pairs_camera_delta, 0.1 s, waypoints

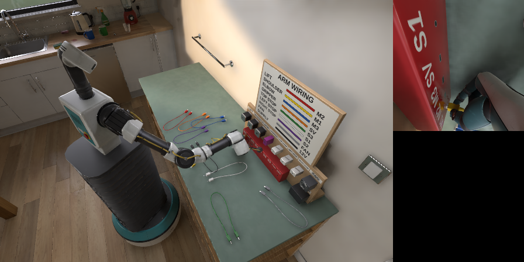R 287 43 1321, 20 -65 74, -3 75 66, 1, tips 15 35 124, 16 56 126, 6 45 62, -11 43 56, -22 42 51. Base. Camera 1039, -6 -69 -72

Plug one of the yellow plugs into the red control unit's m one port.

position x=+7 y=-8 z=+1 rotation rx=+0.3 ry=+0.3 rz=-0.1 grip=-1 thumb thumb_x=+6 thumb_y=+29 thumb_z=-12 index index_x=+6 index_y=-30 index_z=-16 middle middle_x=+0 middle_y=+0 middle_z=+1 ring ring_x=+0 ring_y=+0 ring_z=+0 little little_x=+1 little_y=-1 little_z=+1 | base forward=+0 left=+0 turn_left=+0.0
